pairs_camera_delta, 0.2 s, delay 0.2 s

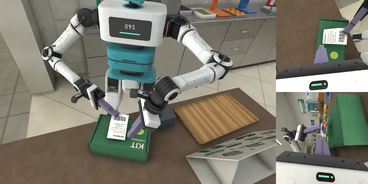R -102 102 743, 74 53 -41, -4 64 77, 0. L -27 170 656, -45 70 56, -11 -66 74, 0. Base. Camera 1502, 6 -74 -67

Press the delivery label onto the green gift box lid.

R: position x=-8 y=+22 z=+14 rotation rx=+1.2 ry=+1.0 rz=+0.8 grip=+1 | L: position x=-58 y=+11 z=+17 rotation rx=+0.0 ry=-0.4 rz=-0.3 grip=+1 | base forward=+0 left=+0 turn_left=+0.0
